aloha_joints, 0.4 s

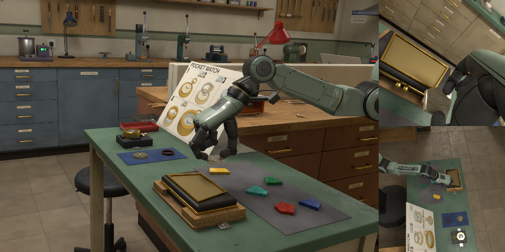R joints 23 17 92 10 -73 -16, 655 -184 75, -1 0 -100, 99 -12 -1, 20, tips 22 29 129, 23 82 131, 8 54 76, -13 51 67. Torso joints 780. Base. Camera 1174 583 404, -48 -84 -26, -87 49 6
[0.395, 0.293, 1.599, 0.171, -1.275, -0.276, 0.17, 0.022, 0.029, 0.129, 0.023, 0.082, 0.131, 0.008, 0.054, 0.076, -0.013, 0.051, 0.067, 0.780, 0.000, 0.000, 0.000]

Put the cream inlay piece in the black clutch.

[0.292, 0.407, 1.380, 0.053, -1.140, -0.085, 0.04, 0.022, 0.034, 0.127, 0.024, 0.075, 0.128, 0.008, 0.054, 0.076, -0.013, 0.051, 0.067, 0.780, 0.000, 0.000, 0.000]
